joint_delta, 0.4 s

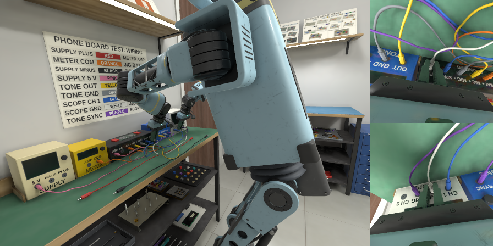R joints 111 51 -124 99 -120 45 -114, 545 -317 847, 41 0 -91, 0 100 0, 10. L joints 100 0 -109 75 60 -66 87, 545 -46 847, 42 0 -91, 0 100 0, 11. Torso joints 467. Base. Camera -157 659 1143, 54 -81 -22, -84 -54 -6

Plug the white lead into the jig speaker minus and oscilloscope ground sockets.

R499507503512477502517513 L500503497514482497517512 B501500500
